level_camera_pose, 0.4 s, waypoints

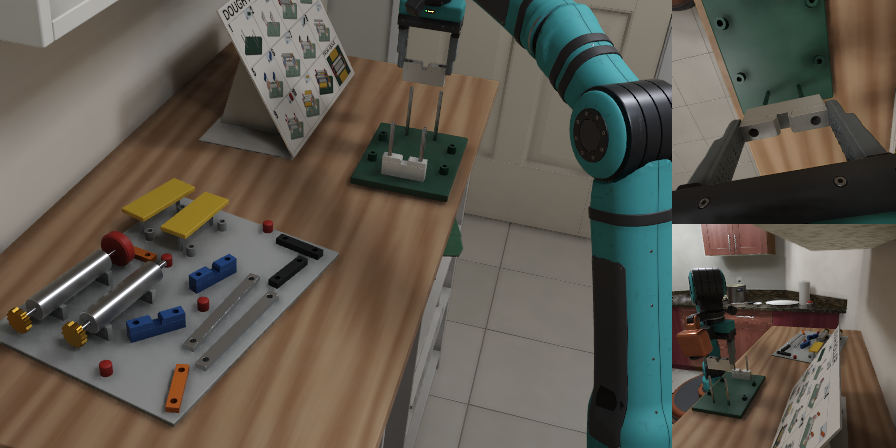R 201 629 1503, 0 100 -1, -97 0 26, 78. Camera 807, 3 55 84, 100 -6 0
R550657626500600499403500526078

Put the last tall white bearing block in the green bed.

R553660630500600499404500527068
